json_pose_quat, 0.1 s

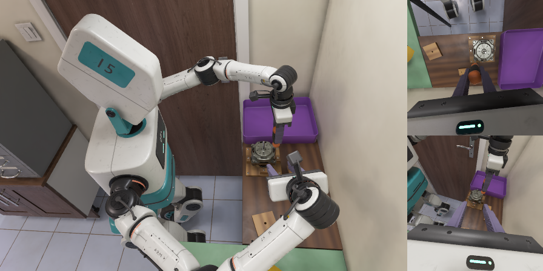R 505 -183 323, -1 77 -64, 100 0 0, 50. L 554 6 232, 0 0 -100, 9 100 0, 29. Base. Camera 347 -581 970, -6 66 -75, 99 -8 -15
{"right": {"position": [0.505, -0.183, 0.323], "rotation": [0.304, -0.638, -0.640, -0.300], "gripper": 0.050}, "left": {"position": [0.554, 0.006, 0.232], "rotation": [0.001, 0.043, 0.999, -0.001], "gripper": 0.029}, "base": [0.000, 0.000, 0.000]}

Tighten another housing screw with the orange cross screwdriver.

{"right": {"rotation": [0.304, -0.639, -0.640, -0.300]}, "left": {"position": [0.553, 0.006, 0.238], "rotation": [-0.001, -0.025, 1.000, 0.001], "gripper": 0.000}}
